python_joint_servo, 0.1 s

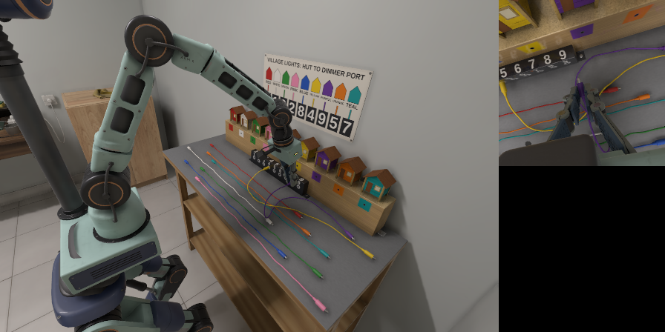R joints 10 22 -8 104 14 36 -29, 573 -130 115, 33 0 -94, 3 -100 1, 11. Torso joints 281. Base. Camera 51 -600 598, 49 69 -53, 82 -57 2
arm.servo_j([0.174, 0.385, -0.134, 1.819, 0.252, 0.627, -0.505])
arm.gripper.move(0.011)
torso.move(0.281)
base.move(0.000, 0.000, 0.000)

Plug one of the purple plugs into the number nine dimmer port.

arm.servo_j([0.144, 0.449, -0.117, 1.814, 0.257, 0.565, -0.487])
arm.gripper.move(0.000)
